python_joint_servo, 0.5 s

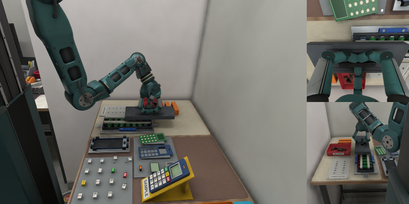R joints -33 4 113 -37 -97 -124, 398 128 65, 1 0 -100, -83 57 -1, 9, tips 0 -7 135, 6 4 136, -21 12 136. Torso joints 742. Base. Camera 280 -575 496, 17 87 -46, 99 -16 5
arm.servo_j([-0.580, 0.069, 1.975, -0.646, -1.696, -2.160])
arm.gripper.move(0.009)
arm.move_thumb(0.000, -0.007, 0.135)
arm.move_index(0.006, 0.004, 0.136)
arm.move_middle(-0.021, 0.012, 0.136)
torso.move(0.742)
base.move(0.000, 0.000, 0.000)

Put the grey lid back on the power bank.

arm.servo_j([-0.790, -0.157, 2.188, -0.705, -1.803, -2.020])
arm.gripper.move(0.000)
arm.move_thumb(0.000, 0.004, 0.127)
arm.move_index(-0.010, -0.005, 0.120)
arm.move_middle(-0.003, 0.001, 0.122)
